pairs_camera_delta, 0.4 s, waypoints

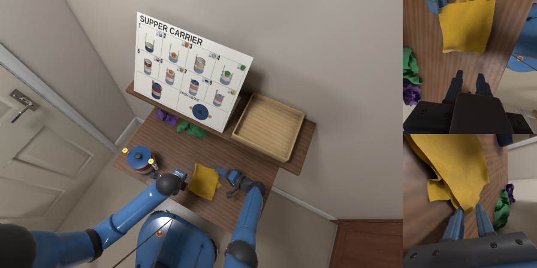R 94 196 1019, -68 -22 70, -44 -64 -63, 27. L -91 213 894, 11 18 98, -46 88 -11, 30. Base. Camera 1037, 2 -40 -92

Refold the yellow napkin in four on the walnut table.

R: position x=-6 y=-4 z=+2 | L: position x=+0 y=+0 z=+0 | base forward=+0 left=+0 turn_left=+0.0
